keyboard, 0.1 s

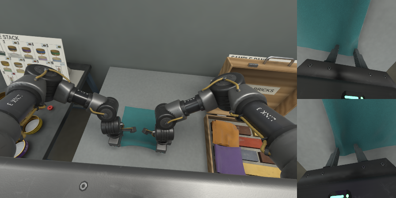R 63 763 196, 0 100 0, 13 0 99, 46. L -155 763 225, 0 100 0, -14 0 -99, 46. Base. Head 4 57. Camera 778, 0 84 54, 100 0 0

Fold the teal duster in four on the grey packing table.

R> r6 w1 L> r6 w2
